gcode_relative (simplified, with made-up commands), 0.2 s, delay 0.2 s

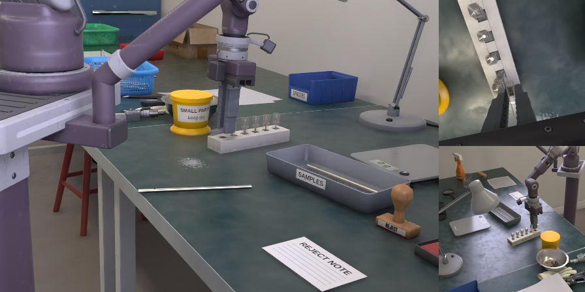R 606 -99 55, -3 3 -100, -64 -77 -1, 13. Camera -509 -431 373, 91 28 -30, 31 -95 4

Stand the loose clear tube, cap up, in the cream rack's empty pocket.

G91 G1 X-0.9 Y2.1 Z4.0 A-5.1 B-6.3 C0.4 S9.4
